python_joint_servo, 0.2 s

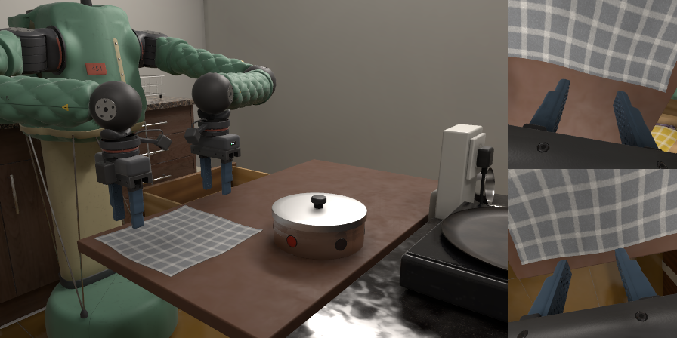R joints 79 53 -84 88 83 -86 -56, 857 -404 853, 0 1 -100, 100 1 0, 50. L joints 77 6 -81 72 76 -93 -24, 856 -173 857, -1 0 -100, -100 -2 1, 50. Torso joints 620. Base. Camera 1535 -810 1146, -64 72 -26, 75 66 -2
right.servo_j([1.375, 0.933, -1.466, 1.543, 1.454, -1.507, -0.975])
right.gripper.move(0.050)
left.servo_j([1.351, 0.112, -1.418, 1.262, 1.320, -1.623, -0.426])
left.gripper.move(0.050)
torso.move(0.620)
base.move(0.000, 0.000, 0.000)

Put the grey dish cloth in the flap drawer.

right.servo_j([1.343, 0.923, -1.470, 1.510, 1.432, -1.473, -0.996])
left.servo_j([1.326, 0.090, -1.430, 1.218, 1.293, -1.589, -0.445])
